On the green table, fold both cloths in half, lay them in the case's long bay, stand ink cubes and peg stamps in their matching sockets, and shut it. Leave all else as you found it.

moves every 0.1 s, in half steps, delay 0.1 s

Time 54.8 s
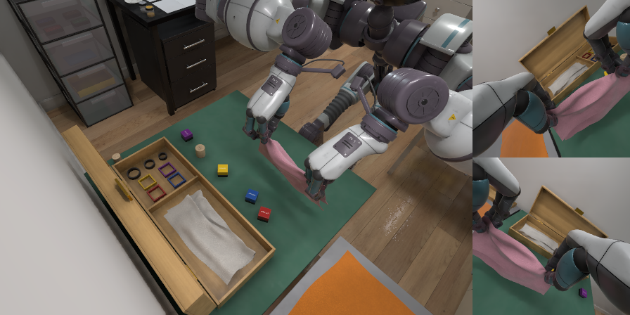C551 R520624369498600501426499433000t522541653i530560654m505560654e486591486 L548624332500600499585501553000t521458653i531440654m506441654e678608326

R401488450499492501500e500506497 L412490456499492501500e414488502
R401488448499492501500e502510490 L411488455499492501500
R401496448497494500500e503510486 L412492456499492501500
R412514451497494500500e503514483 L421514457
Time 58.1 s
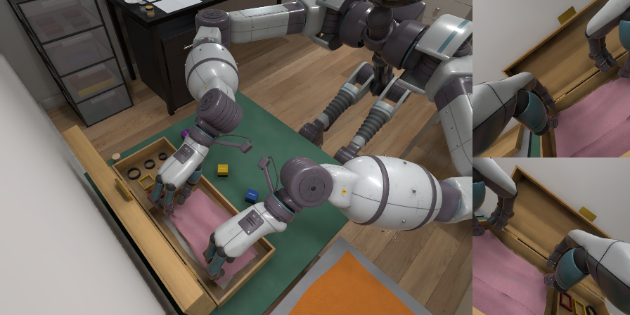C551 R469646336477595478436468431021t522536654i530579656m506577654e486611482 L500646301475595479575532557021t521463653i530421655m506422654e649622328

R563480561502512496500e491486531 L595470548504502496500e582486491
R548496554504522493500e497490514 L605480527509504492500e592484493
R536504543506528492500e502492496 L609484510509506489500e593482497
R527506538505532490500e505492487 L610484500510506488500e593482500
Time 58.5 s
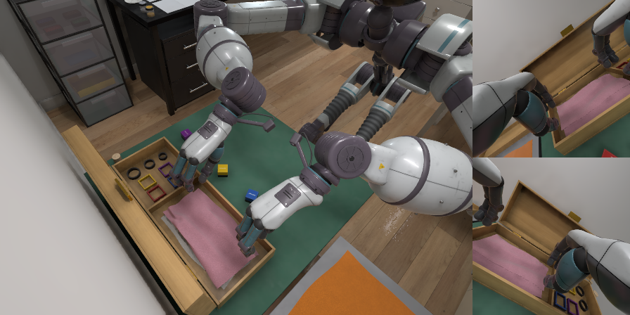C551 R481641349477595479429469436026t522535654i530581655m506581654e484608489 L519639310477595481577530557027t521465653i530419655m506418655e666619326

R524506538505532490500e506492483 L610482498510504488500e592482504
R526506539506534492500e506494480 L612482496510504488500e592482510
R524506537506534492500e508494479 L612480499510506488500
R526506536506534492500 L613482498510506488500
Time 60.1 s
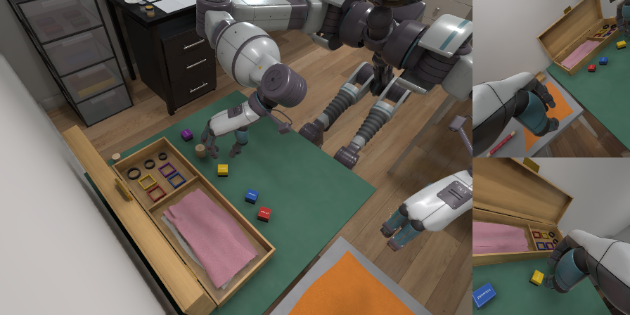C551 R497645374489599499401489498026t522534654i530581655m506581654e487600480 L591628310500600500586500551027t521465653i530419655m506418655e721611338

Rt499495501i499507502m500496498
Rt499481502i497523503m501482483
Rt499464501i494534501m502473460
Rt500459497i493539496m502478452
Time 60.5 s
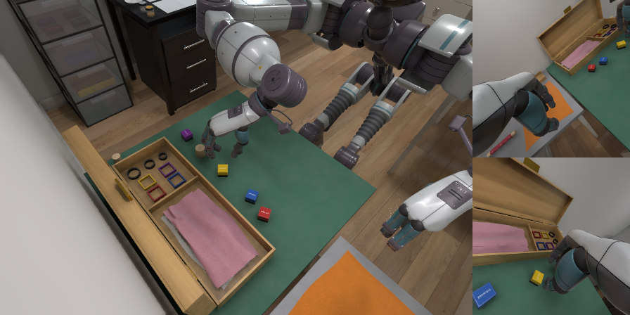C551 R497645374489599499401489498039t521523655i528596657m506568643e487600480 L591628310500600500586500551027t521465653i530419655m506418655e721611338

Rt501470496m502491462
hold
Ri499504499m500500493
Rm500501495
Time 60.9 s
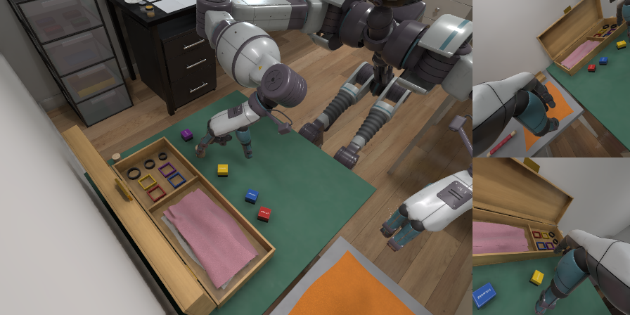C551 R497645374489599499401489498083t521487652i522628653m509553598e487600480 L591628310500600500586500551027t521465653i530419655m506418655e721611338

hold
Rt500501500i500498500
Rt500504501i500495501m500501499
Rt500508501i500493501
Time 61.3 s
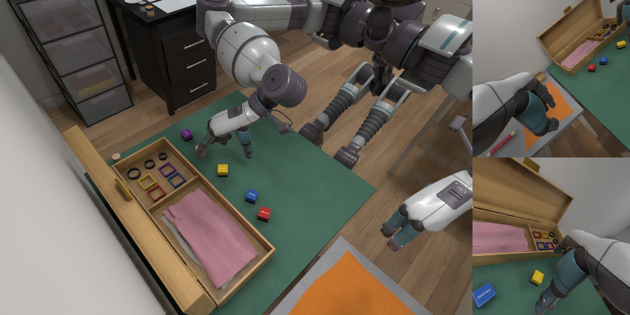C551 R497645374489599499401489498083t522487652i522628653m509554594e487600480 L591628310500600500586500551027t521465653i530419655m506418655e721611338

Rt500510501i500491501
Rt500511500i500490501
Rt500510500i500490500
Rt499511500i499490500
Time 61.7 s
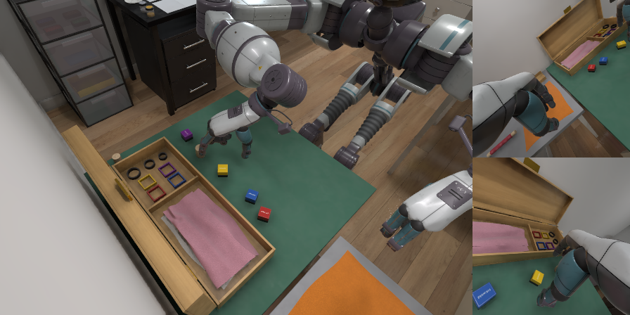C551 R497645374489599499401489498065t522500653i522616655m508555593e487600480 L591628310500600500586500551027t521465653i530419655m506418655e721611338

Rt499511500i499489500
Rt500511500i500489500
Rt500511500i500489500
Rt500510500i500489500
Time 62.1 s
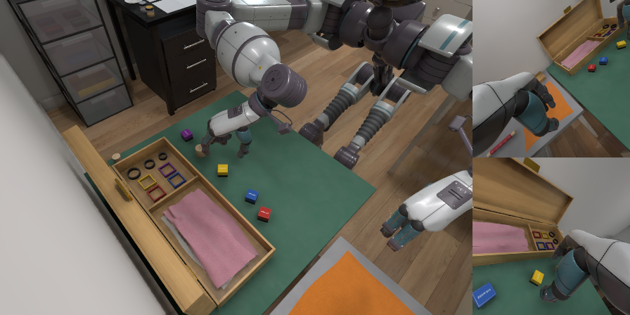C551 R497645374489599499401489498046t521513653i521602654m508555593e487600480 L591628310500600500586500551027t521465653i530419655m506418655e721611338

Rt500509500i500489500
Rt500508500i500495500
Rt500502500i500496500
Rt500502500i500498500
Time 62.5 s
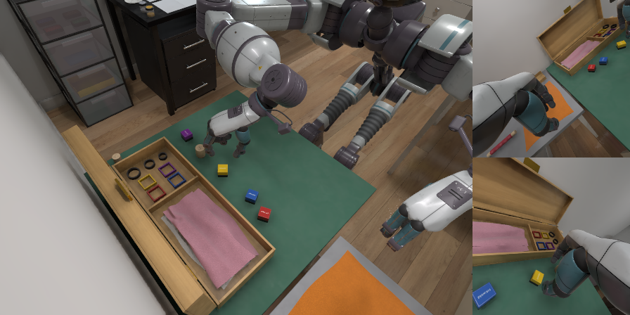C551 R497645374489599499401489498030t521523653i522592655m508555593e487600480 L591628310500600500586500551027t521465653i530419655m506418655e721611338

Rt500502500i500496500
Rt501513498i502486498m500500497
Rt500502500i500499500m500499500
R500502500i499503500m500500501
R500510500501500499500e501494499
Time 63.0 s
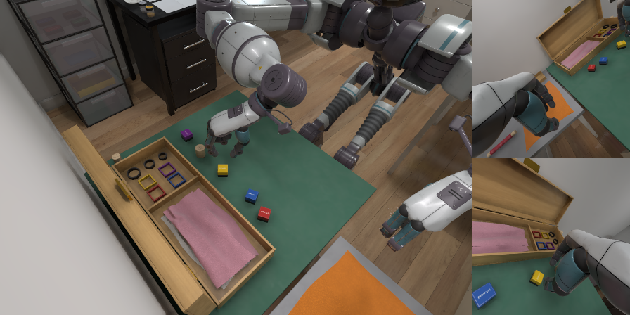C551 R497645374489599499401489498019t521530653i523585654m509554592e487600480 L591628310500600500586500551027t521465653i530419655m506418655e721611338

R499522501e501492499
R499524499i500501500e501492499
R500522500500500500500e501492499
R500512500e501488501
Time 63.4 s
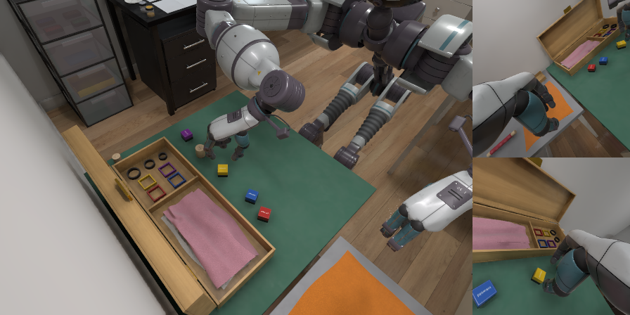C551 R497649374490599500401490498025t521526653i522590654m509555593e487599480 L591628310500600500586500551027t521465653i530419655m506418655e721611337

Re500494503
hold
hold
R498520489500502500500e506490489
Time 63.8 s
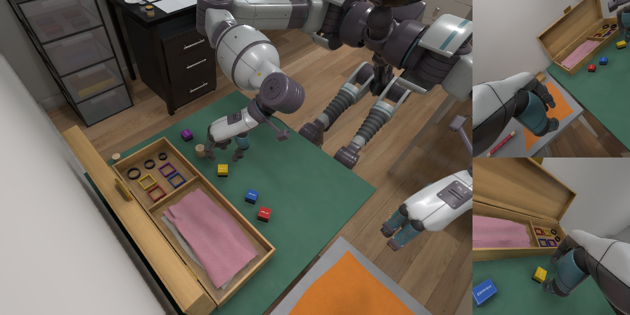C551 R497650374490599500401490498026t521526653i522590654m509555593e487598480 L591628310500600500586500551027t521465653i530419655m506418655e721611338

R496540481500504500500e509484483
R496548484e510482482
R497544494e507480490
R499524499e504486496
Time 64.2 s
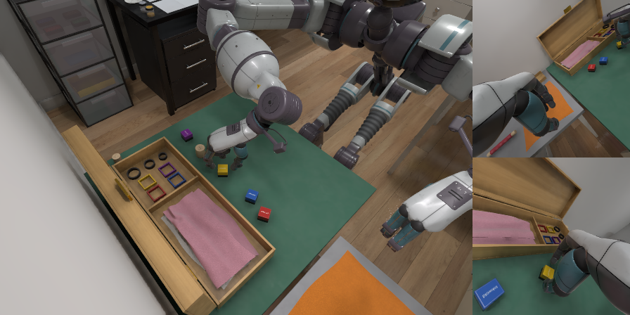C551 R496658371490599501401490500026t521526653i522590654m509555593e489596478 L591628310500600500586500551027t521465653i530419655m506418655e721611338

Re501496499
R500500500
hold
hold
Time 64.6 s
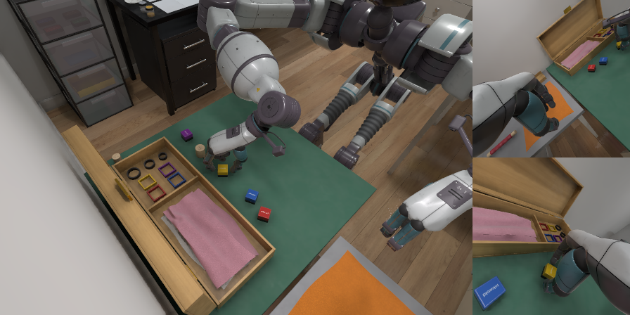C551 R496660371490599500401490500026t521526653i522590654m509555593e489594477 L591628310500600500586500551027t521465653i530419655m506418655e721611338

hold
Rt500504500i500498500
Rt500505500i500496500
Rt500505500
Rt500505500i500496500
Rt500504500i500496500
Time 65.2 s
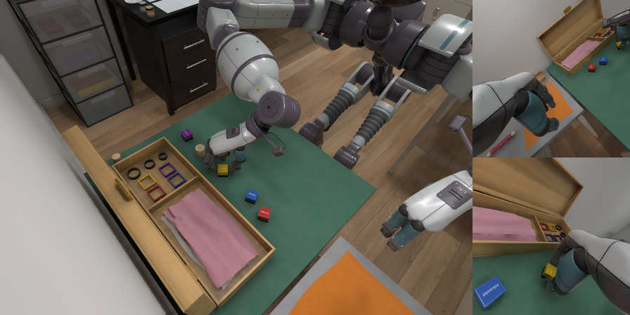C551 R496660371490599500401490500020t521531653i522587654m509555593e489594477 L591628310500600500586500551027t521465653i530419655m506418655e721611338

Rt500504500i500496500
Rt500504500i500496500
Rt500504500i500496500
Rt500502499i500498499m500500499
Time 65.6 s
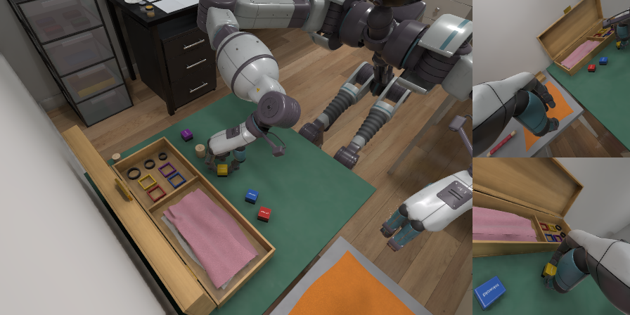C551 R496660371490599500401490500014t521535653i523583655m509555593e489594477 L591628310500600500586500551027t521465653i530419655m506418655e721611338

Rt501506498i501494498m500500497
R500500500t501510497i501490497m500499496
Rt501511497m500499496
R500486500m500500496
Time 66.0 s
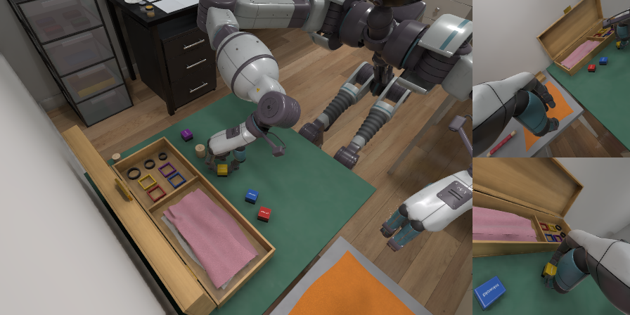C551 R496660371490599500401490500012t521536653i523582654m509554590e489594477 L591628310500600500586500551027t521465653i530419655m506418655e721611338

R500460500i501490498m500500496
R494436500500498500500m500500496e502464511
R484422498500494500500m500500496e502456517
R461436493500484500500e496468528
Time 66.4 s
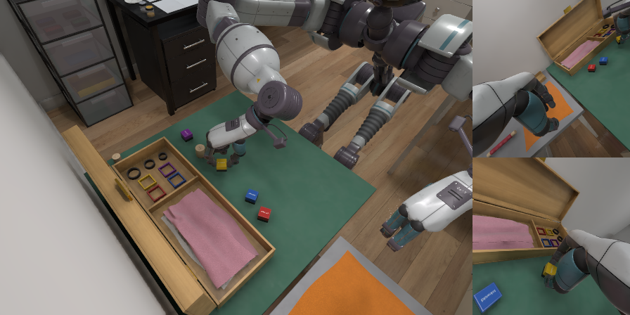C551 R496651371490599500401490499011t521536653i523582654m509554585e490591478 L591628310500600500586500551027t521465653i530419655m506418655e721611338

R431466488500474500500m500500496e486490543
R407492486500466500500e480504552
R400504484500464500500m500500497e479514553
R400504484497462500500m500501498e479520553
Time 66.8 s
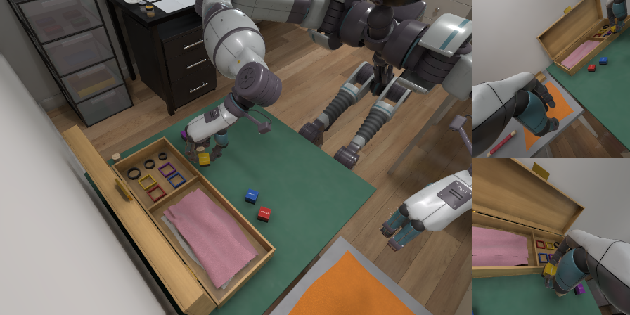C551 R481644369490599499403490480011t521536653i523582654m509554581e488587485 L591628310500600500586500551027t521465653i530419655m506418655e721611338

R401502483497462500500e482520548
R403500484497462500500e485520539
R401504486497462500500e486522535
R401504486497462500500
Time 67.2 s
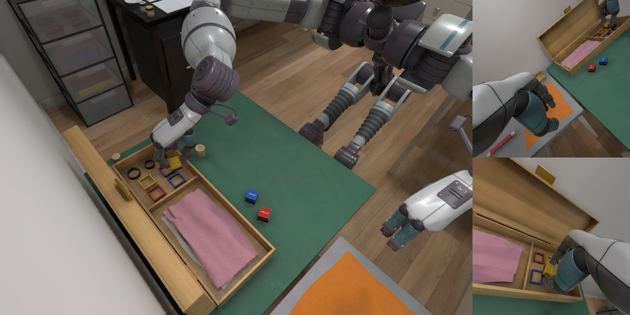C551 R462644365491600497411491455012t521536653i523582654m509555579e484590494 L591628310500600500586500551027t521465653i530419655m506418655e721611338

R403502484497464500500
R421510486497470500500
R446522493496480501500
R472526496496488501500
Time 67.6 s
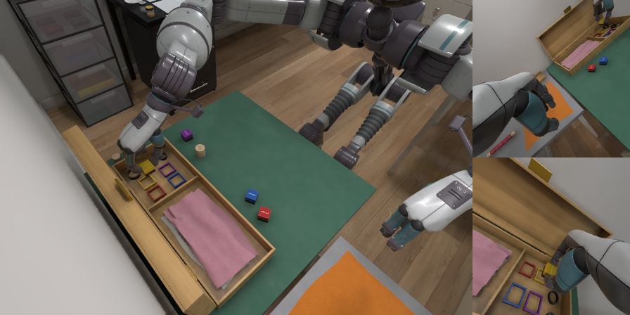C551 R444645362493600495424491436012t521536653i523582654m509555579e483595497 L591628310500600500586500551027t521465653i530419655m506418655e721611338

R487516498
hold
hold
hold
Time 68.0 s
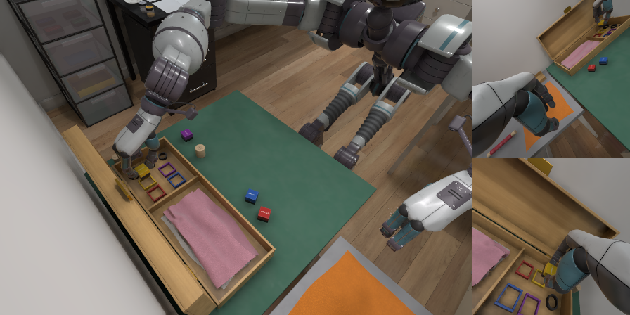C551 R441648362492599493426489433012t521536653i523582654m509555579e482598497 L591628310500600500586500551027t521465653i530419655m506418655e721611338

R501522499500502500500e500502494
R503540494500504500500e500510492
R503544494e499516490
R500536497e499514496
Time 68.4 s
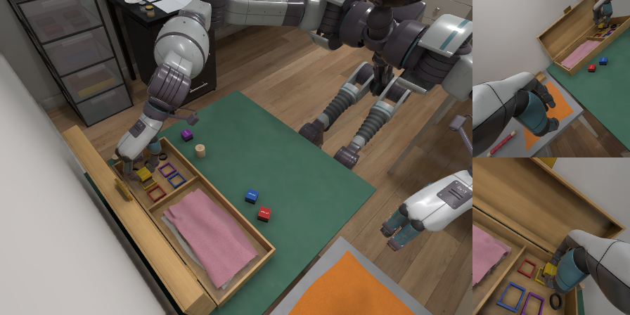C551 R442653361492599493425489434012t521536653i523582654m509555579e482599497 L591628310500600500586500551027t521465653i530419655m506418655e721611338

R500524500
R501518501
R501512501
hold
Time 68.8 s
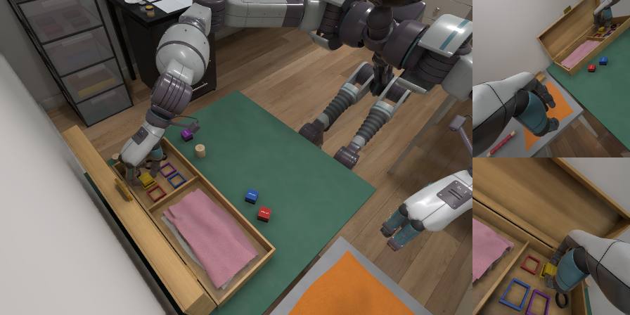C551 R442658361492599493425489435012t521536653i523582654m509555579e482601496 L591628310500600500586500551027t521465653i530419655m506418655e721611338

hold
R500502500
hold
hold
R499502499
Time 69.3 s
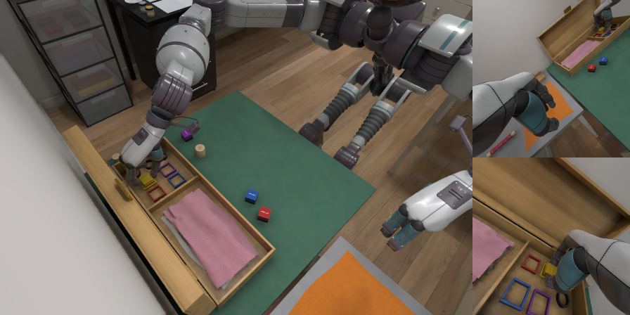C551 R442658361492599493425489435012t521536653i523582654m509555579e482602496 L591628310500600500586500551027t521465653i530419655m506418655e721611338

R499504499
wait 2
Rt501505499i501495499
Rt500499500i500499500
Ri500501500
hold
Rt500499500i500501500
Ri500501500
Rt500498500i500501500
Ri500501500
R500490500
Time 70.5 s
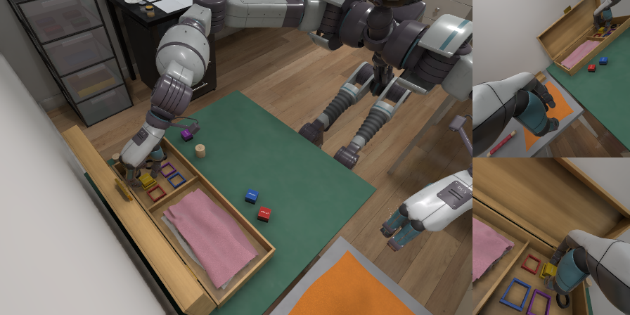C551 R442659361492599493425489435016t521534653i523584655m509555579e482602496 L591628310500600500586500551027t521465653i530419655m506418655e721611338

R500466500i500499500
R510444496500504500500t501499500i500499500m500500501
R530436491500512500500t501498500i500501500m500499506e509460486
R558450483501520501500m500498509
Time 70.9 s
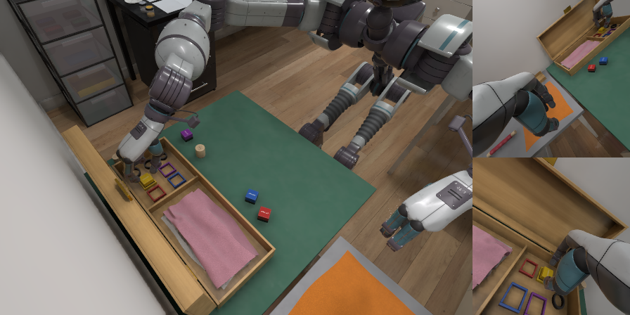C551 R443651360492599493424489436017t521532653i523584655m509555580e482600496 L591628310500600500586500551027t521465653i530419655m506418655e721611337

R587474476501530501500m500499509
R604496470503536500500m500500507e523474440
R608502469503538500500m500501504e528478430
R608500469501538501500e534478419
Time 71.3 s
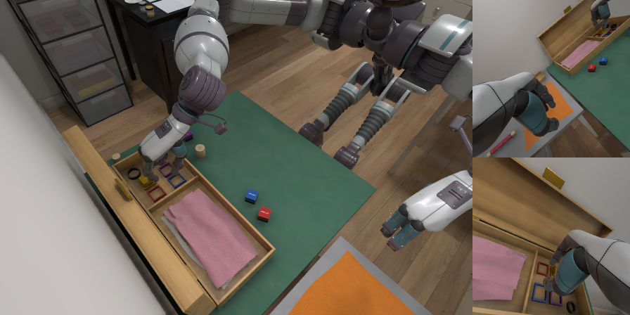C551 R461646356491599495412490454018t522531653i523586655m509554591e485593488 L591628310500600500586500551027t521465653i530419655m506418655e721611338

R610502471501538501500t500499501m500501502e538484415
R608502469501540501500e545484408
R608504469503540500500e549492407
R610504468503538500500e554494408
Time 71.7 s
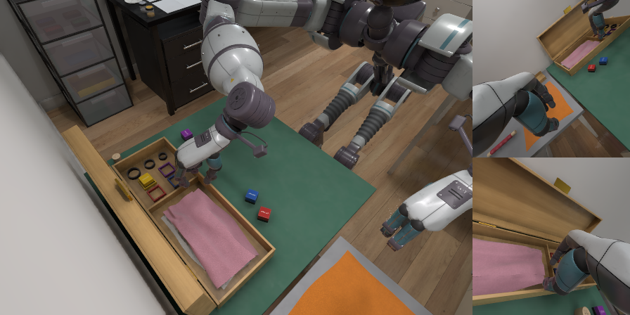C551 R483646350489599497403489480020t522530653i523586655m509555593e492589473 L591628310500600500586500551027t521465653i530419655m506418655e721611338

R608500469501538499500e558498407
R610502471503538500500e565500406
R610502471503538500500e575490405
R608502469503538500500e581490408
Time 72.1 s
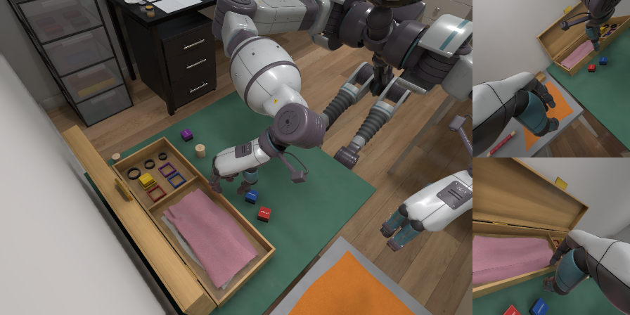C551 R505646344490599500401490506020t522530654i523586655m509555593e503589454 L591628310500600500586500551027t521465653i530419655m506418655e721611337

R606500469503538500500e582502412
R588510474503532500500e570516426
R560522482500522500500
R531524492500512500500
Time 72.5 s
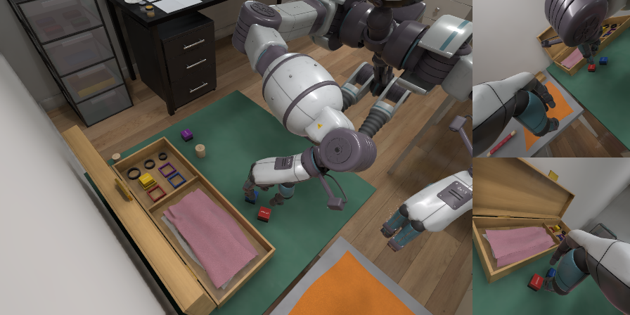C551 R524648338490599503405489530020t522530654i523586655m509555593e519589437 L591628310500600500586500551027t521465653i530419655m506418655e721612337

hold
hold
hold
hold
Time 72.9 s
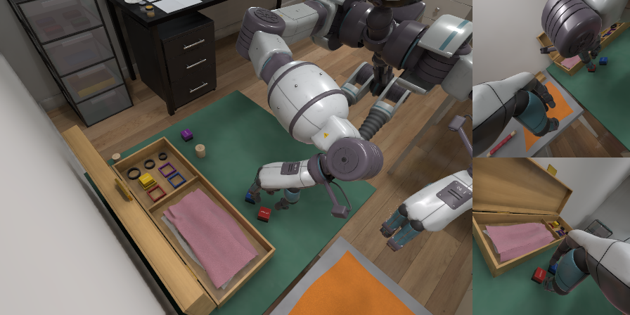C551 R527650338490599504406490533020t522530654i523586655m509555593e522591434 L591628310500600500586500551027t521465653i530419655m506418655e721611337

hold
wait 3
R495518489t500497500i499504500
R492538480t500496500
R492550483
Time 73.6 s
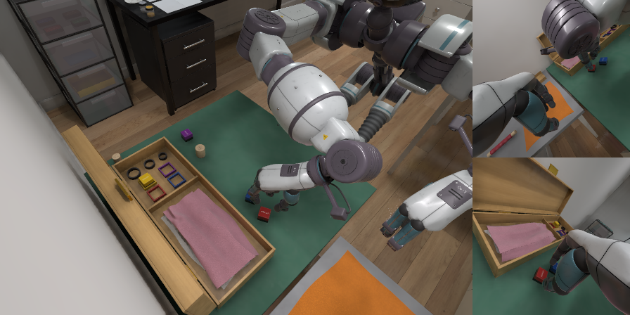C551 R526652337490599503406490533022t521529654i522587655m509555593e522592434 L591628310500600500586500551027t521465653i530419655m506418655e721611337

R497544491
R499526499
hold
hold
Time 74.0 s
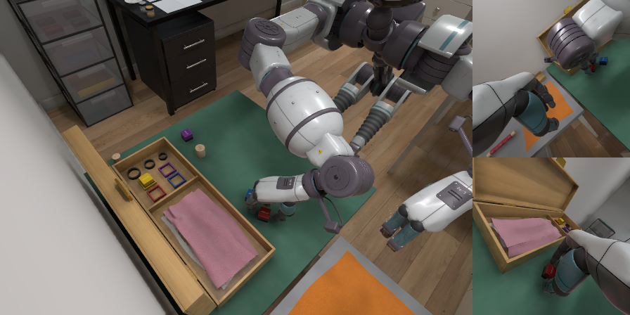C551 R525660335490599504406490533026t521526654i522589655m509555593e523598432 L591628310500600500586500551027t521465653i530419655m506418655e721611337

hold
Rt500504500i500499500
Rt500507500i500495500
hold
Rt500506500i501495500
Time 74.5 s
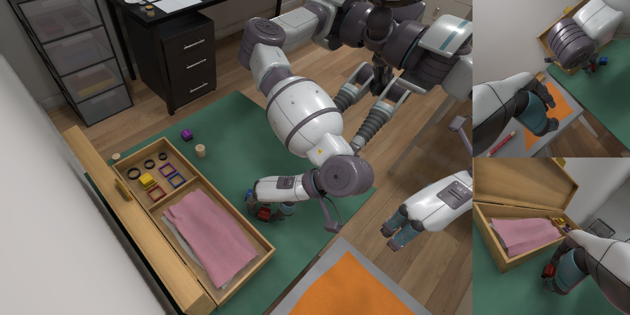C551 R525660335490599504406490533020t521531654i522587655m509555593e523598432 L591628310500600500586500551027t521465653i530419655m506418655e721611337

Rt500505500i501495500
Rt500504500i501495500
Rt500500499i499500500
Rt500504499i500496499m500500499
